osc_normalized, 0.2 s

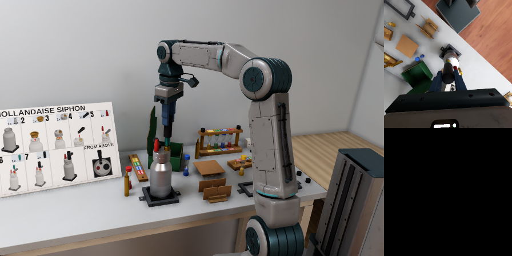R 276 -425 298, -1 0 -100, 59 81 0, 27. Base. Camera 406 579 689, -19 -91 -38, -98 18 7

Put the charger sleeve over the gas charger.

[0.000, 0.000, -0.062, 0.001, 0.001, 0.624, 0.63, 0.000, 0.000, 0.000]
